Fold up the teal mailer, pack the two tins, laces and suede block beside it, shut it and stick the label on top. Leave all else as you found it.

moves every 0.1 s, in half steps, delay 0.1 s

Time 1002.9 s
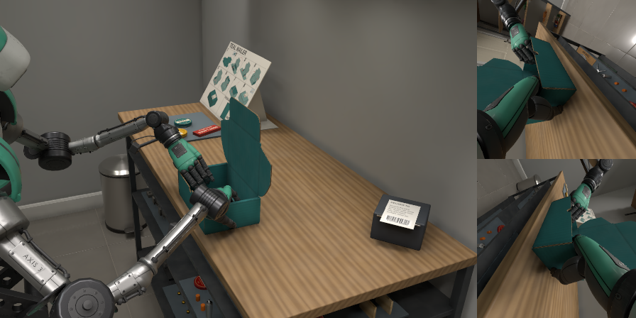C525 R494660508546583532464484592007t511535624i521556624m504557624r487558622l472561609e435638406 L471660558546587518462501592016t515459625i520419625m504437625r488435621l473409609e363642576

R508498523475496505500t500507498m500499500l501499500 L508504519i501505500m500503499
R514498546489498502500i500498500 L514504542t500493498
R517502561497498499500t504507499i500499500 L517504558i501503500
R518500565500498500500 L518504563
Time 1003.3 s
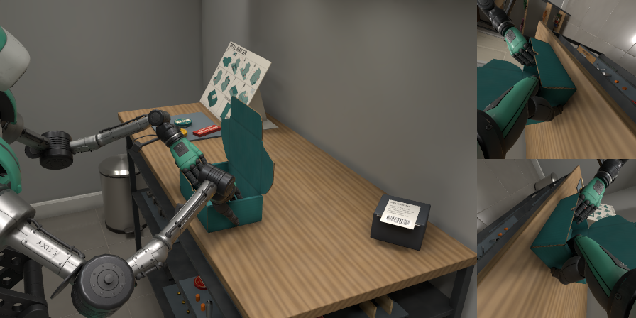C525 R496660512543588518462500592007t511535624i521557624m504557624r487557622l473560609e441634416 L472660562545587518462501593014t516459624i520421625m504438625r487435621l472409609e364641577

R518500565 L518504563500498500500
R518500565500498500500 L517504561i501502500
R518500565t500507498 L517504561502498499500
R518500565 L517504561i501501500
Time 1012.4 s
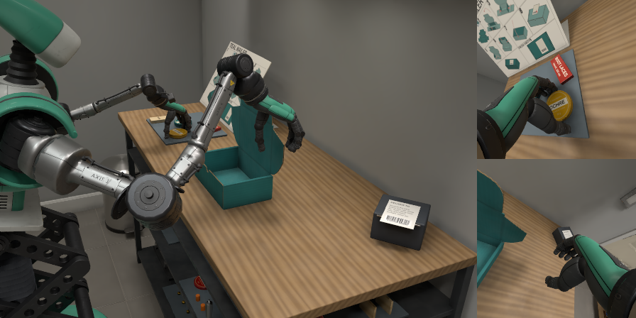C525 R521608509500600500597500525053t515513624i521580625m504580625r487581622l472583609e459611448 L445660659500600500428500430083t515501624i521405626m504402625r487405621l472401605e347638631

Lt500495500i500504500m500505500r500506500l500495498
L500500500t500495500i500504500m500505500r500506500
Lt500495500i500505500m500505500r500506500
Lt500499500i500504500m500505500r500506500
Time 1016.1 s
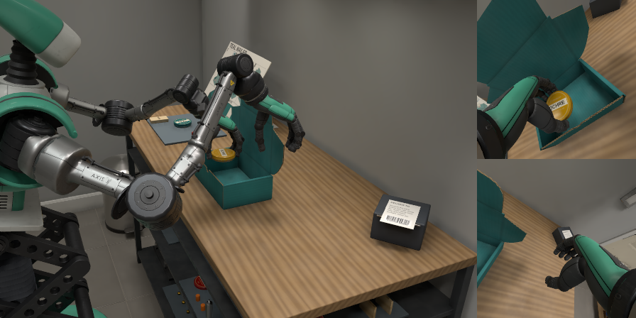C525 R521608509500600500597500525053t515513624i521580625m504580625r487581622l472583609e459611448 L492636561499600500406499465067t516494625i521412625m504412625r487417621l472400605e408623601

L519498485l500513505
L501500502498498497500l500509504
Ll500496498
Ll500505502
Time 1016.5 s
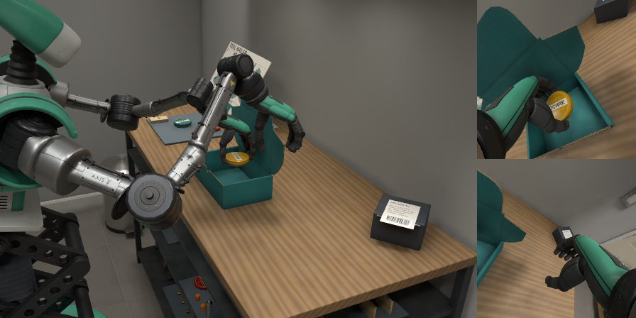C525 R521608509500600500597500525053t515513624i521580625m504580625r487581622l472583609e459611448 L499636555500600500409500459067t516494625i521412625m504412625r487417621l472408608e413618594

hold
L498510501l500497499
L499548503l501502501
L499588503
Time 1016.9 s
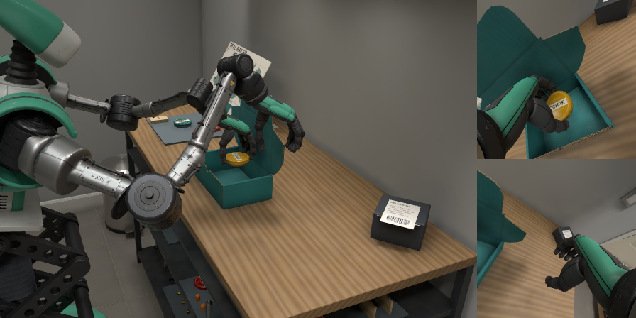C525 R521608509500600500597500525053t515513624i521580625m504580625r487581622l472583609e459611448 L499637555500600500409500459067t516494625i521412625m504412625r487417621l472409609e413619595

L500600500500502500500l500501500
L500588500l500501500
L499566498
L497544499l500504501
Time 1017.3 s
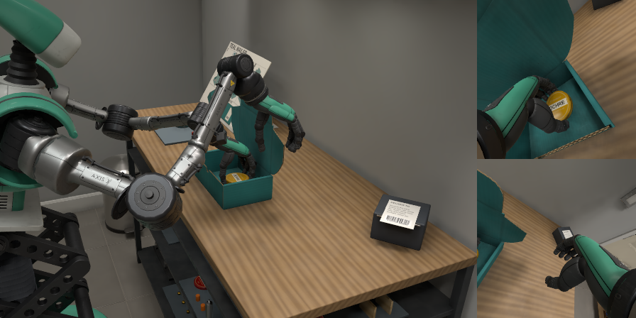C525 R521608509500600500597500525053t515513624i521580625m504580625r487581622l472583609e459611448 L499657555500600500408500460067t516494625i521412625m504412625r487417621l472409608e408628594

L498520501
hold
hold
Ll500501500
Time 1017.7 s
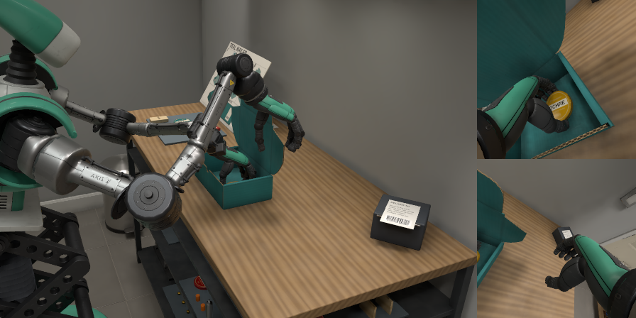C525 R521608509500600500597500525053t515513624i521580625m504580625r487581622l472583609e459611448 L499660555501600500408501460067t516494625i521412625m504413625r487417621l472412609e407629594

Lt500494500i500503500m500502500
Lt500501500i500499500m500499500l500499500
Lr500499500l500498500
Lt500501500i500498500m500498500r500498500l501499500
Lt500501500i500497500m500497500r500497500l501499500
Lt500503500i500496500m500495500r500496500l500497499
Lt500509500i500490500m500489501r500486500l499490496
Lt500513499i500483498m500482500r500482500l499488495
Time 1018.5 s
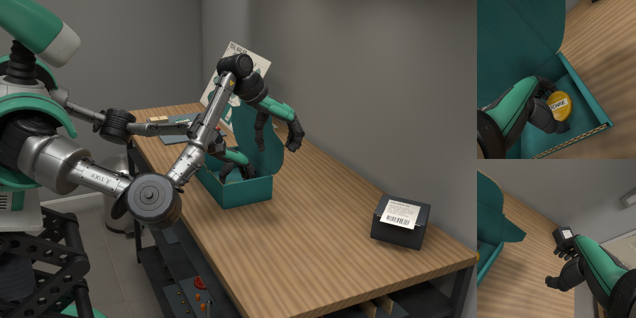C525 R521608509500600500597500525053t515513624i521580625m504580625r487581622l472583609e459611448 L499660555501600500408501460072t516497624i522410625m504410625r487414621l473410609e407629595

L500502500t500511499m500480500r500487500l500489495
Li499495499m499482499r500492500l500494497e504494502
Lm499489499r500496500
hold
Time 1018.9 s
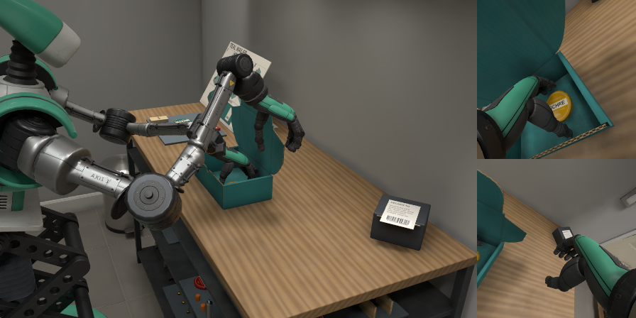C525 R521608509500600500597500525053t515513624i521580625m504580625r487581622l472583609e459611448 L499660555501600500408501460096t515511624i521394624m504389625r487396622l472397603e407629595

Lm500498500
Lm500502500
Lm500504501
Lm500506501
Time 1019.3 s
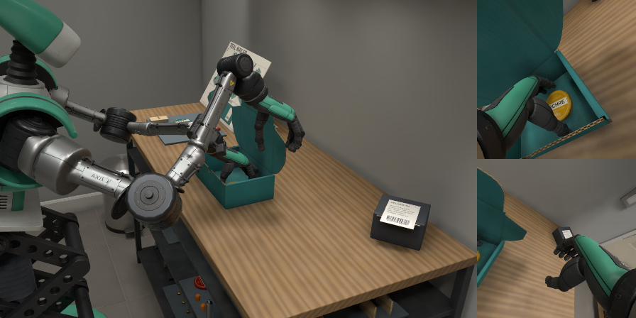C525 R521608509500600500597500525053t515513624i521580625m504580625r487581622l472583609e459611448 L499661555500600500409500460096t516511624i521395624m504386624r487395622l472397603e408629595

Lm500506501
L500498500m500507501
L500476500m500507501
L500440500
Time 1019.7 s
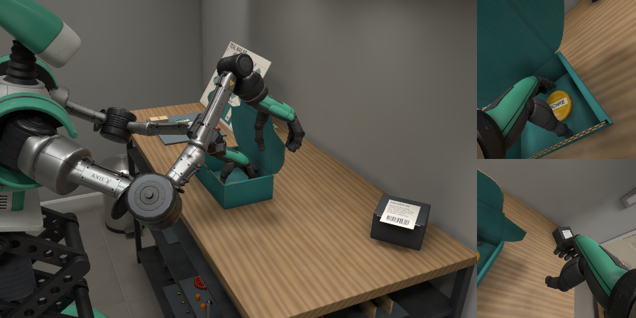C525 R521608509500600500597500525053t515513624i521580625m504580625r487581622l472583609e459611448 L499660555500600500409500460096t516511624i521395624m504393625r487395622l472397603e408629595

L500404500
L499382498m500499500
L473402518500504500500e506466527
L433446547500510500500e470482585
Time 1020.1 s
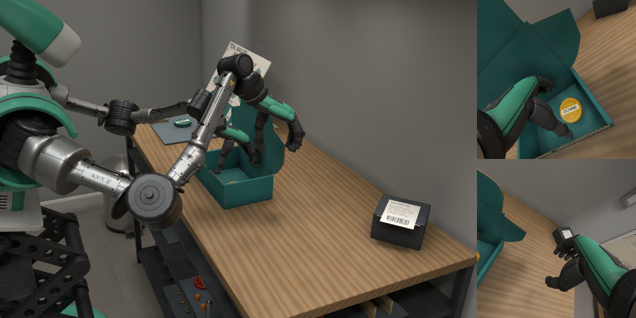C525 R521608509500600500597500525053t515513624i521580625m504580625r487581622l472583609e459611448 L499640555501600500408500460096t516511624i521395624m504396626r487395622l472397603e411622595

L402484573500514500500e440490625
L391494578501516502500e423500619
L403496582499514503500e419508598
L426496591e419508581
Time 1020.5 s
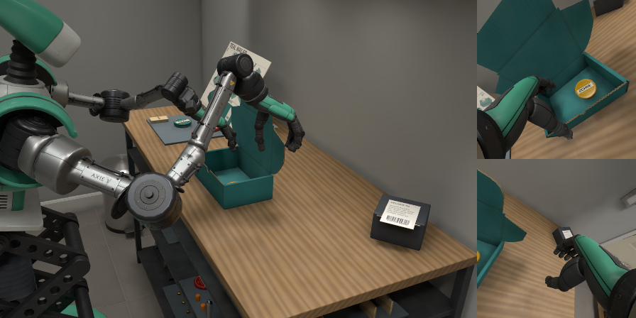C525 R521608509500600500597500525053t515513624i521580625m504580625r487581622l472583609e459611448 L480636569501600500405501469096t515511624i521395624m504395625r487395622l472397603e401620615

L452496607e422500570
L469496622501496502500e425494560
L473494629501492502500e425488553
L471494628500492500500
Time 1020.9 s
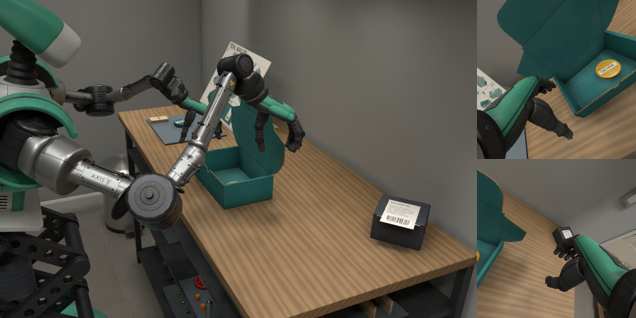C525 R521608509500600500597500525053t515513624i521580625m504580625r487581622l472583609e459611448 L470635592500600500405500469096t515511624i521395624m504395625r487395622l472397603e385620630

L465492627500492500500e422492538
L458494624500492500500e421492534
L457494623500494500500
L460496623501494502500
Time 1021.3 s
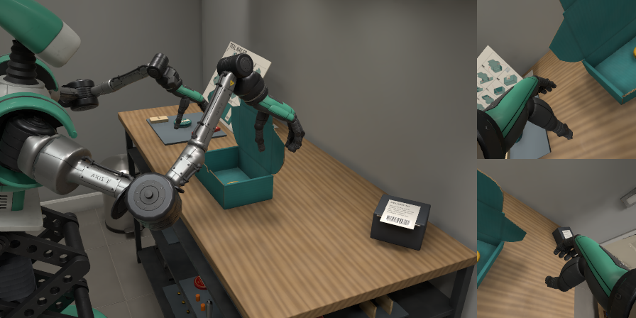C525 R521608509500600500597500525053t515513624i521580625m504580625r487581622l472583609e459611448 L463634618500600500407500464096t515511624i521395624m504395625r487395622l472397603e368618639

L473498624501494502500
L487502627
L491506629
L489508630502498499500
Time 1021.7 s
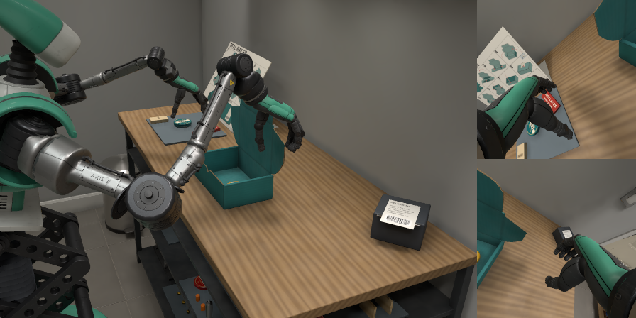C525 R521608509500600500597500525053t515513624i521580625m504580625r487581622l472583609e459611448 L458634644499600500408499461096t515511624i521395624m504395625r487395622l472397603e356615643

L481508629
L475508628
L469510622500498500500
L465516616e491488504
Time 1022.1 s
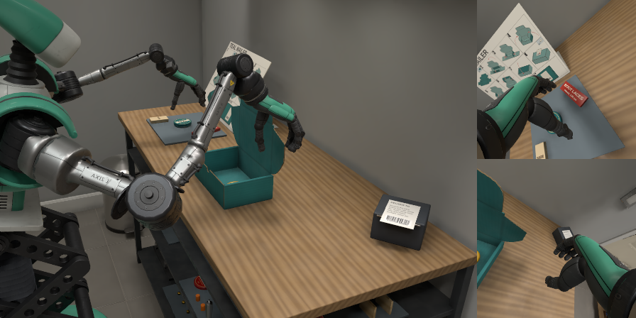C525 R521608509500600500597500525053t515513624i521580625m504580625r487581622l472583609e459611448 L454636674499600499408499460096t515511624i521395624m504395625r487395622l472397603e353612644

L467536594502498499500
L476562569
L485558539
L494530516
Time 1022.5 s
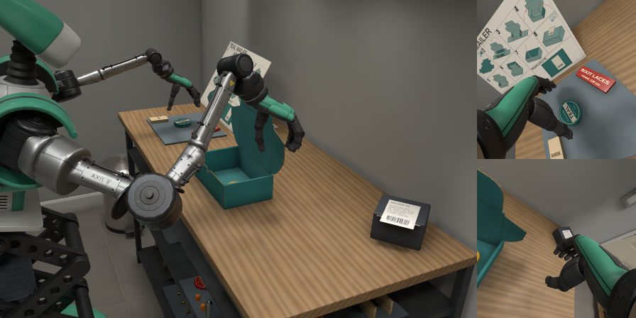C525 R521608509500600500597500525053t515513624i521580625m504580625r487581622l472583609e459611448 L449645689500600500409499460096t515511624i521395624m504395625r487395622l472397603e352612644

hold
L501498497
hold
hold
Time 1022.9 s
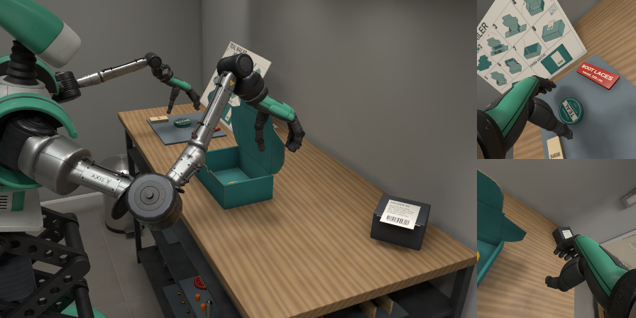C525 R521608509500600500597500525053t515513624i521580625m504580625r487581622l472583609e459611448 L449647690500600500409500460096t515511624i521395624m504395625r487395622l472397603e352613644

L494526492t500498501i500507501m500503500r500504500l500502501
L492552484t500496501i500509501m500505500r500505500l500503502
L493562486t499495501r500505500
L496552493t499494500i500506500m500505500r500505500l500502501
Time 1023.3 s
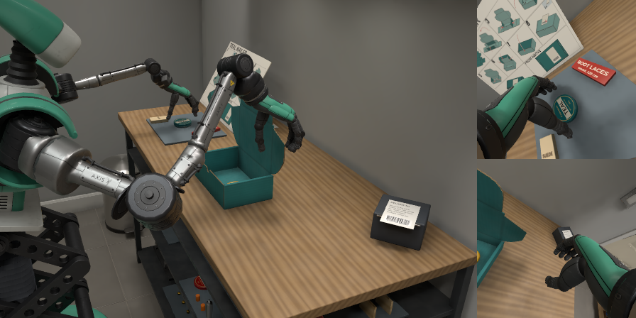C525 R521608509500600500597500525053t515513624i521580625m504580625r487581622l472583609e459611448 L447654688500600500409500460093t516508624i521403625m504399625r487399622l472399604e349614643

L499532498i500506500m500505500r500505500l500504502
Li500506500m500505500r500505500l500504502
Li500506500m500505500r500505500l500505502
Lt500499499i500506500m500505500r500505500l500504502
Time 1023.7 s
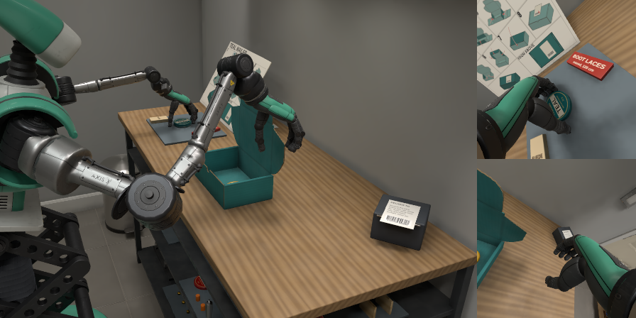C525 R521608509500600500597500525053t515513624i521580625m504580625r487581622l472583609e459611448 L447660687500600500409500460080t515502625i521410625m504404625r487405621l472404607e348616643

Lt500496500i500506500m500505500r500505500l500503501
Lt500494500i501506500m500505500r500505500l500505502
Lt500495500i501505500m500505500r500505500l500508501
Lt501500500i500501500m500505500r500505500
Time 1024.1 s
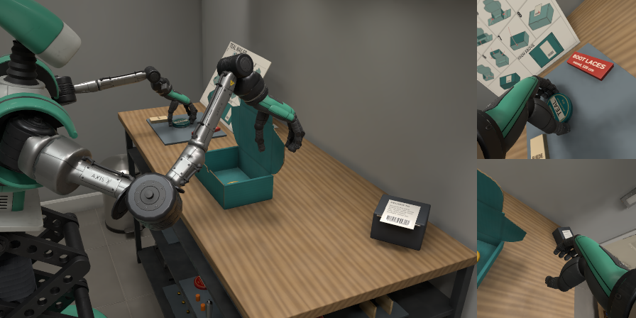C525 R521608509500600500597500525053t515513624i521580625m504580625r487581622l472583609e459611448 L447660687500600500409500460070t515499624i521416625m504411625r487412621l472412609e348616643

Lt500501500m500505500r500505500l500504500
Lm500505500r500505500l500504500
Lm500505500r500505500l500505500
Lt500498500m500500499r500505500l500503500
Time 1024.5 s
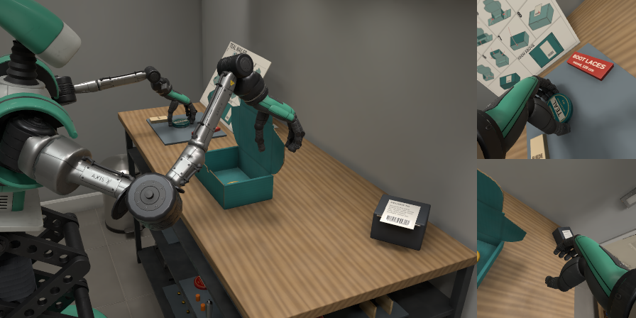C525 R521608509500600500597500525053t515513624i521580625m504580625r487581622l472583609e459611448 L447660687500600500409500460070t515501624i521416625m504416625r487417621l472417609e348616643

Lt500492501i500503500m500500499
L499490498t500486501i500505500m500501500
L499462498t501485501i500507500m500504500
L503434493i500508500m500505500
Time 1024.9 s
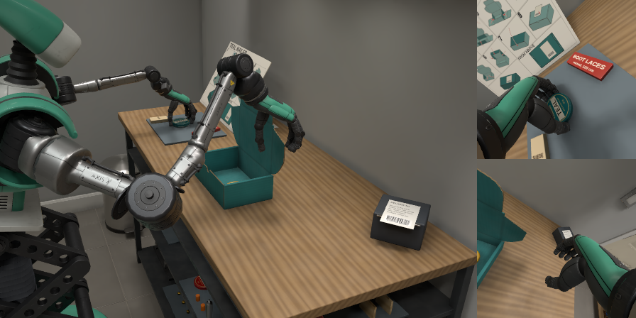C525 R521608509500600500597500525053t515513624i521580625m504580625r487581622l472583609e459611448 L447659687500600500409500460067t515498625i521416625m504415625r487421621l472419609e348616643

L509422474m500506499r500501500
L519430449t500488500
L532450418
L541468396
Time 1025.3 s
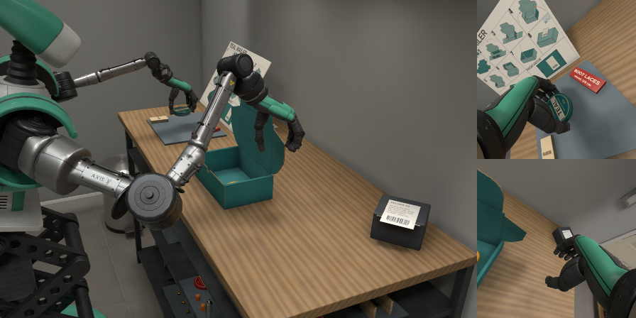C525 R521608509500600500597500525053t515513624i521580625m504580625r487581622l472583609e459611448 L450644680500600500409500459067t515498625i521417625m504416625r487422621l472419609e349613644

L539482379e518504498
L535484373e519504497
L527484371500502500500
L517486368
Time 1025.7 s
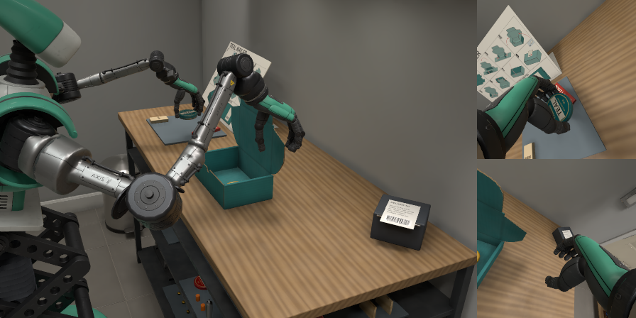C525 R521608509500600500597500525053t515513624i521580625m504580625r487581622l472583609e459611448 L458639652500600501408500460066t515498625i521417625m504416625r487422621l472419609e353614643

L509486366
L504486367
L504486370
L508488369498500501500
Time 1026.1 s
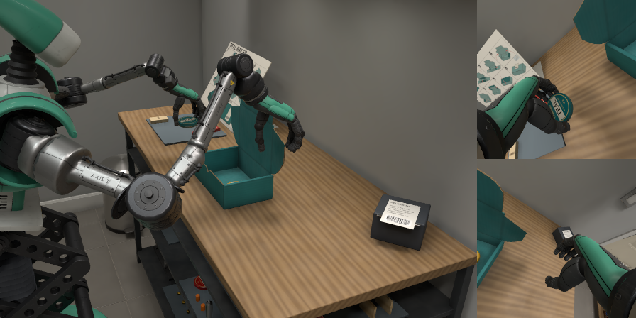C525 R521608509500600500597500525053t515513624i521580625m504580625r487581622l472583609e459611448 L459637628500600501408501460066t515498625i521417625m504416625r487422621l472419609e358617641

L518492370
L529496372498498501500e589516464
L545498381e597510454
L563498393e602504443
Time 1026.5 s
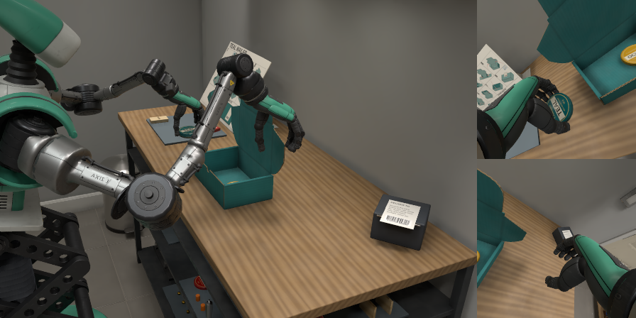C525 R521608509500600500597500525053t515513624i521580625m504580625r487581622l472583609e459611448 L463636601500600500409500459066t515498625i521417625m504416625r487422621l472419609e372621636

L582500406e601498435
L596502416e598490427
L604502418e592484421
L592502426e575480425
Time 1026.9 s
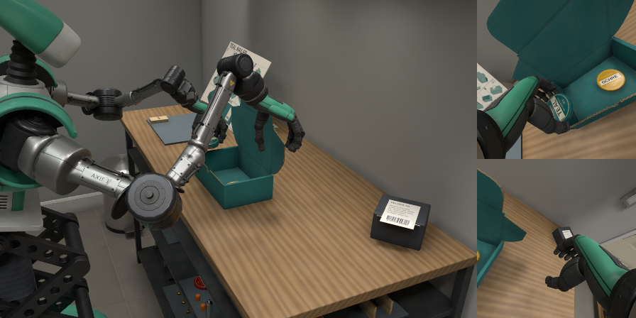C525 R521608509500600500597500525053t515513624i521580625m504580625r487581622l472583609e459611448 L484636580499600500409500459066t515498625i521417625m504416625r487422621l472419609e398620618

L553502457
L518498488
hold
Lt499487500m501504500
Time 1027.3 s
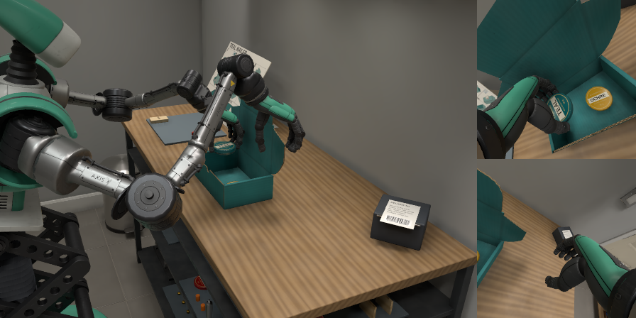C525 R521608509500600500597500525053t515513624i521580625m504580625r487581622l472583609e459611448 L491636574500600501409500459066t515498625i521417625m504416625r487422621l472419609e404618612

hold
hold
L500500500
hold
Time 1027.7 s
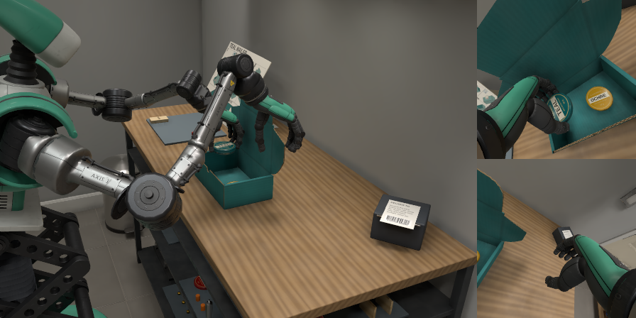C525 R521608509500600500597500525053t515513624i521580625m504580625r487581622l472583609e459611448 L491636574500600500409500459066t514497624i521417626m504415625r487422622l472419609e404618613

hold
L500544500
L501588502500498500500
L501606502
L500590500t501488500i499508499
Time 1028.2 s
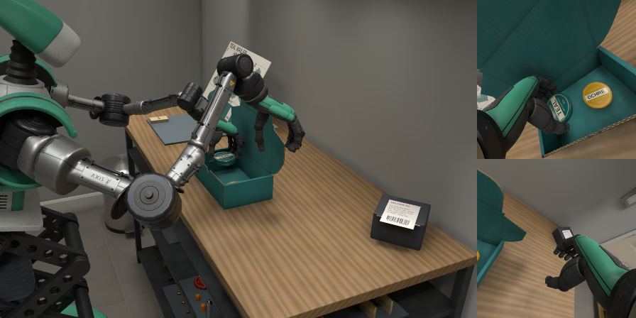C525 R521608509500600500597500525053t515513624i521580625m504580625r487581622l472583609e459611448 L491650574500600500409500458066t514497624i521417626m504415625r487421622l472419609e400625612

L497568499
L497546499
L500522500
Le501496504
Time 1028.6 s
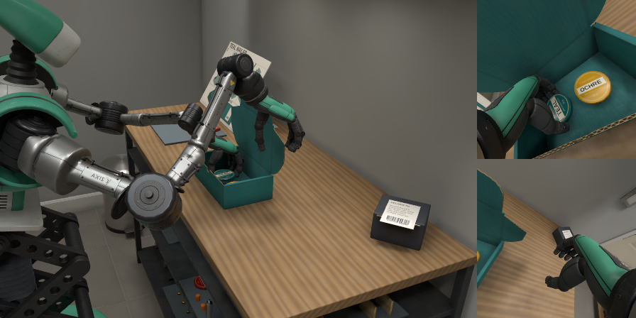C525 R521608509500600500597500525053t515513624i521580625m504580625r487581622l472583609e459611448 L491660574500600500409500459066t515498624i521417625m504416625r487422622l472419609e398629612

hold
Lt502487501
Lt501490501i500505500m500503500
Lt500497500i500502500m500501500
Lt500501500i500499500m500499500r500499500
Lt500501500i500499500m500498500r500498500l500498500
Lt500501500i500498500m500497500r500497500l500497500
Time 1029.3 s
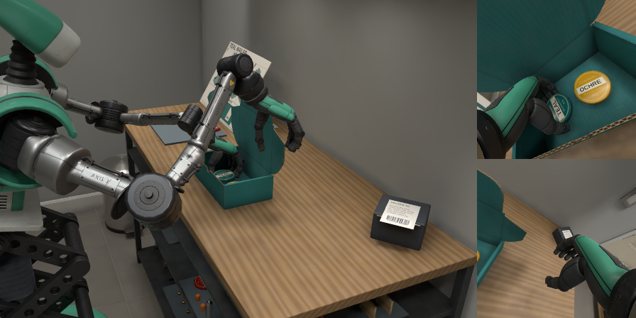C525 R521608509500600500597500525053t515513624i521580625m504580625r487581622l472583609e459611448 L491660574501600500409501458069t515500624i521416625m504416625r487421622l472419609e398628612

Lt500502500i500497500m500497500r500497500l500496500
Lt500505500i500492500m500491500r500493500l500494500
Lt500506500i500486500m500486500r500485500l500487497
Lt500502500i500486499m500486500r500486500
Lt501498500i500494500m500488500l500493497
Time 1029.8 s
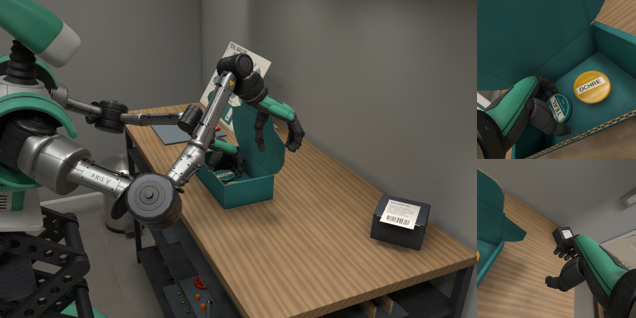C525 R521608509500600500597500525053t515513624i521580625m504580625r487581622l472583609e459611448 L491660574501600500409501459085t514506624i521405625m504406625r487409622l472407608e398628612

Li500501500
hold
Lm500498500l501500500
Lm500500501l500499500
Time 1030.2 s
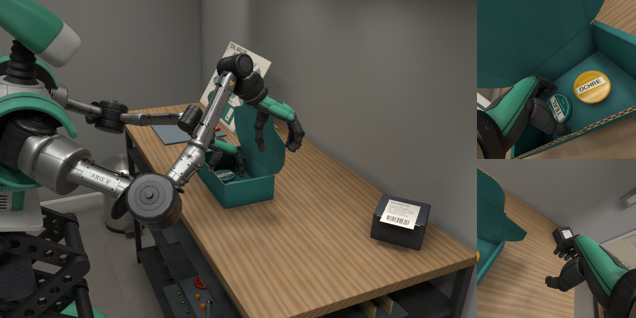C525 R521608509500600500597500525053t515513624i521580625m504580625r487581622l472583609e459611448 L491661574501600500409501459087t515503624i521403625m504398625r487404622l472403606e398628612

L500492500m500502501
L500462500m500503501
L500424500m500504500
L502392499m500504500
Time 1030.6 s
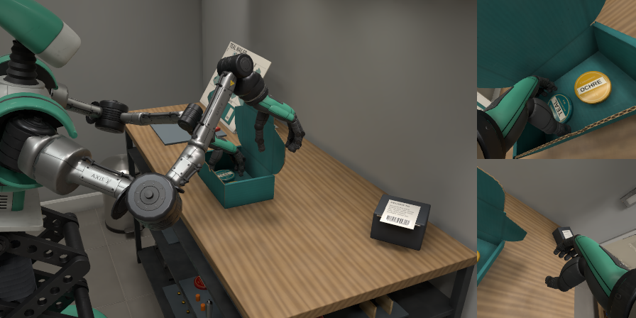C525 R521608509500600500597500525053t515513624i521580625m504580625r487581622l472583609e459611448 L491658574500600500409500458086t515503624i521403625m504400626r487404622l472402606e399627612

L493384504500502500500
L460418530504510502500
L420464561507518503500e443494570
L399492575508522504500e416504586
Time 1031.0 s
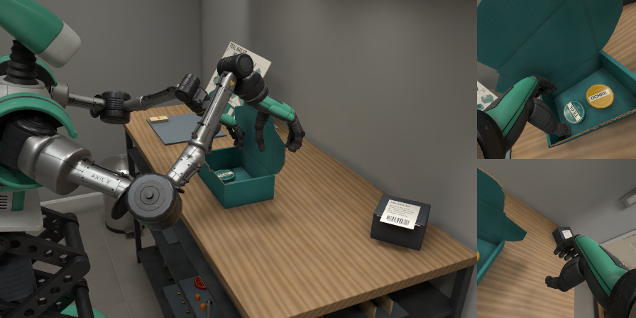C525 R521608509500600501597500525053t515513624i521580625m504580625r487581622l472583609e459611448 L488637576500600501408501461085t515503624i521403625m504403626r487404622l472402606e401620615

L396494578511524505500e405500581
L409498580515528504500e404494572
L432498589521534505500e403484563
L457502604525542505500e408476553
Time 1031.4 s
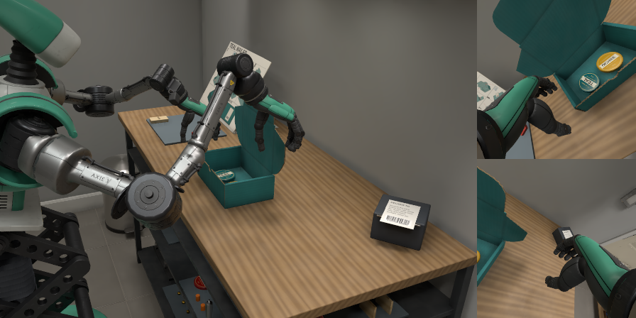C525 R521608509500600500597500525053t515513624i521580625m504580625r487581622l472583609e459611448 L468636592499600509403501477085t515503624i521403625m504403626r487404622l472402606e382620632

L477502617529546504500e414470544
L492506621529548500500
L505504622528550498500
L521502621522550497500
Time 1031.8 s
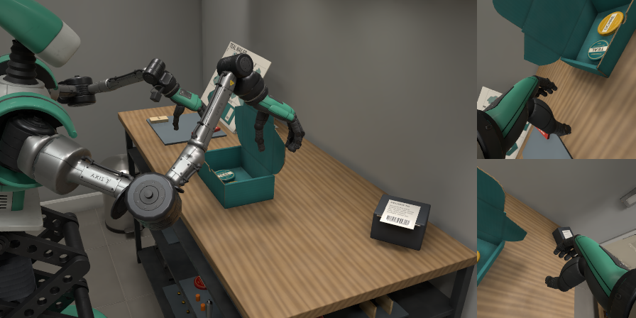C525 R521608509500600500597500525053t515513624i521580625m504580625r487581622l472583609e459611448 L463637619505595530401501513085t515503624i521403625m504403626r487404622l472402606e361614642

L533498620517550496500
L532498623514550493500
L525498623513550491500
L512504622512548492500
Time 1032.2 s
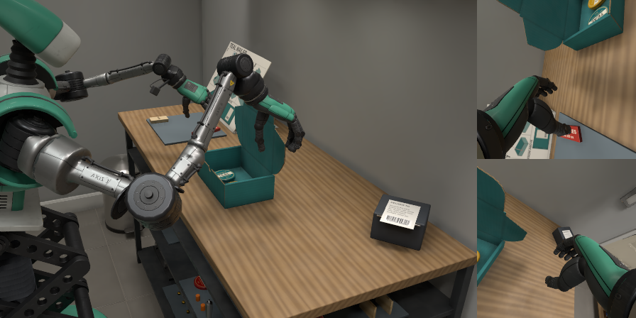C525 R521608509500600500597500525053t515513624i521580625m504580625r487581622l472583609e459611448 L469637641517591537410500543085t515503624i521403625m504403626r487404622l472402606e358612643

L504512613509546492500
L499540588507536493500
L496562558507524496500
L496550529506512498500
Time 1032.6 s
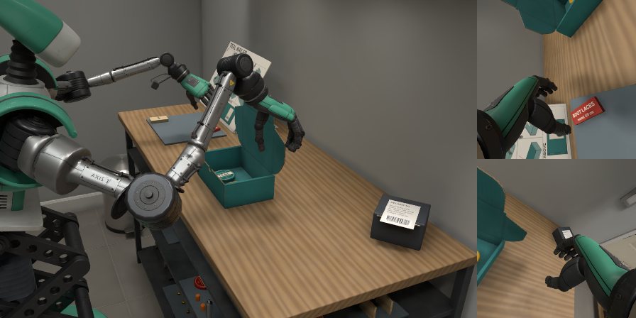C525 R521608509500600500597500525053t515513624i521580625m504580625r487581622l472583609e459611448 L471640664534588534427501569085t515503624i521403625m504403626r487404622l472402606e361613642

L498518511
hold
hold
hold
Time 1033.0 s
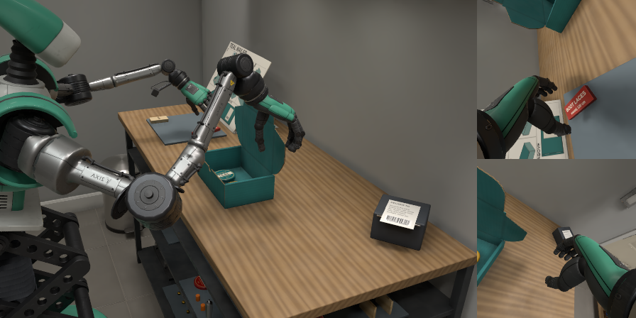C525 R521608509500600500597500525053t515513624i521580625m504580625r487581622l472583609e459611448 L471646668536587535431500572085t515503624i521403625m504403626r487404622l472402606e362615642

hold
L501530504500502500500t500494500i500506500m500504500r500505500l501504502
L500558507
L499570506t500494500i500506500m500505500r500505500
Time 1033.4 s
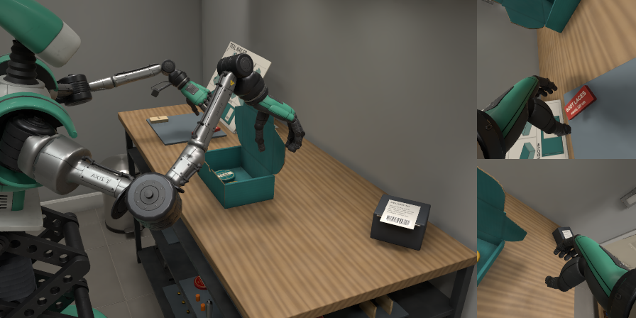C525 R521608509500600500597500525053t515513624i521580625m504580625r487581622l472583609e459611448 L471648668536586535431500573082t515502624i521405625m504404626r487404622l472403606e362615641

L499556506t499494500i500506500m500505500r500505500l500503501
L498534501t499494500i500506500m500505500r500505500l500503501
Lt500494500i500506500m500505500r500505500l500504501
Lt500495500i500506500m500505499r500505500l500508501
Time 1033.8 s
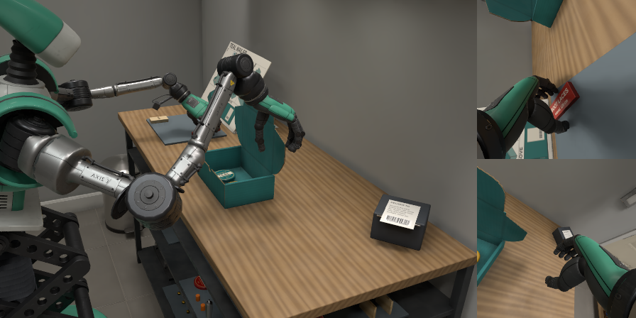C525 R521608509500600500597500525053t515513624i521580625m504580625r487581622l472583609e459611448 L471659669537586534432500573066t515493624i520413625m504411626r487412622l473409608e362619640

Lt500495500m500505499r500505500
Lt500495500i501506500m500505500r500505500l500506500
Lt500496500i501506500m500505500r500505500l500505500
Lt500496500m500504500r500505500l500505500
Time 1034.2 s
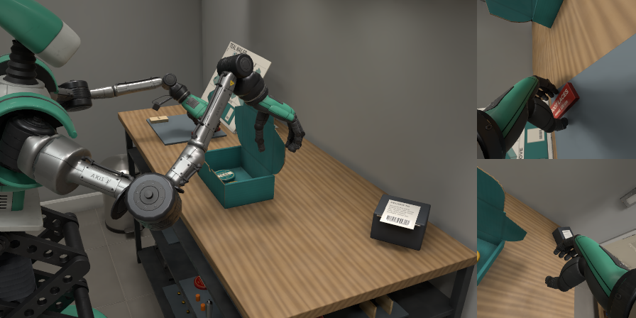C525 R521608509500600500597500525053t515513624i521580625m504580625r487581622l472583609e459611448 L471659669537586534432501573056t515488624i520415625m504417625r487418622l473417609e362619640

L498500501t500496500i501506500m500505500r500505500l500505500
L498498501t500496500m500504500r500505500l500505500
Lt500496500i501505500m500504500r500505500l500505500
Lt500497500i500505500m500504500r500505500l500505500
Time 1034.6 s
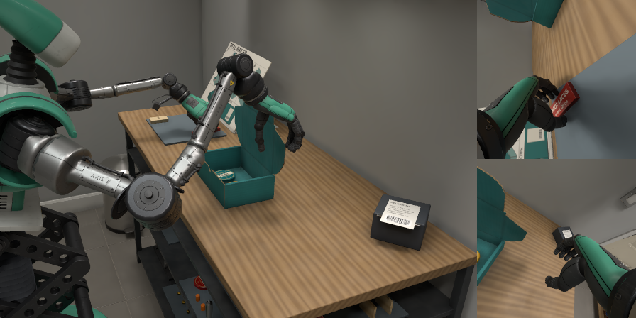C525 R521608509500600500597500525053t515513624i521580625m504580625r487581622l472583609e459611448 L471659669537586534432500573046t515483624i521420625m504423625r487424622l473423609e362619640

Lt500497500m500504500r500505500l500505500
Lt500496500i500504500m500504500r500505500l500505500
Li500504500m500504500r500505500l500505500
Lt500496500i500504500m500504500r500505500l500505500
